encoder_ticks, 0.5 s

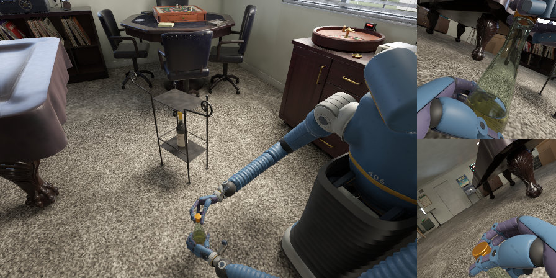R joints 8 35 -3 109 -27 0 137, 666 -356 282, 62 75 -21, 78 -63 6, 21, tips 14 28 147, 25 66 143, 6 63 145, -9 33 60. L joints 56 -1 -64 57 122 -18 -33, 654 -372 109, -32 -86 -41, -91 39 -11, 73, tips 15 -2 146, 22 -89 143, 5 -91 144, -11 -95 138. Torso joints 18. Camera 906 259 1270, -34 -73 -60, -91 42 0
2144,2449,2010,3285,1745,2043,3612,21,14,28,147,25,66,143,6,63,145,-9,33,60,2685,2034,1320,2697,3436,1842,1670,73,15,-2,146,22,-89,143,5,-91,144,-11,-95,138,18

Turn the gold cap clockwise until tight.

2133,2173,2084,3345,1485,1828,3655,7,17,63,140,20,38,131,5,39,130,-9,35,58,2681,2032,1324,2692,3437,1842,1665,58,16,-36,147,21,-60,139,5,-74,140,-11,-87,138,19
